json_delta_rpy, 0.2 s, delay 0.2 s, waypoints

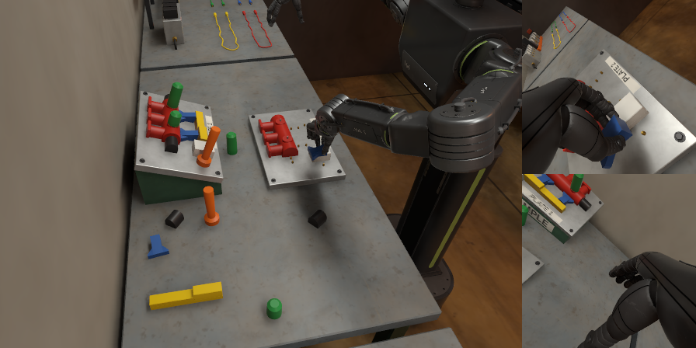R 411 -340 277, 0 0 -100, 100 0 0, 81, tips 13 -10 103, 18 89 104, 3 90 105, -11 90 102, -24 88 86. L 392 71 92, 0 0 -100, 3 100 0, 17, tips 13 -25 104, 20 -55 105, 5 -54 105, -8 -35 47, -18 -35 42. Base. Camera 697 840 749, -13 -72 -68, -99 17 0

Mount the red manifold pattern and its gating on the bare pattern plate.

{"right": {"position": {"x": 0.0, "y": -1.0, "z": -0.4}, "rotation": {"roll": 0.2, "pitch": 0.1, "yaw": 0.0}, "thumb": {"thumb_x": -0.1, "thumb_y": 0.0, "thumb_z": 0.0}}, "left": {"position": {"x": 10.3, "y": -98.5, "z": -21.0}, "rotation": {"roll": -0.3, "pitch": -0.3, "yaw": 0.8}, "grip": 0.03, "thumb": {"thumb_x": 0.6, "thumb_y": -16.7, "thumb_z": -5.1}, "index": {"index_x": -0.9, "index_y": 8.4, "index_z": -2.3}, "middle": {"middle_x": -0.2, "middle_y": 8.4, "middle_z": -3.2}, "ring": {"ring_x": -1.0, "ring_y": -1.0, "ring_z": 0.0}, "little": {"little_x": 0.5, "little_y": 0.9, "little_z": 0.9}}, "base": {"forward": -0.1, "left": -0.1, "turn_left": 0.0}}
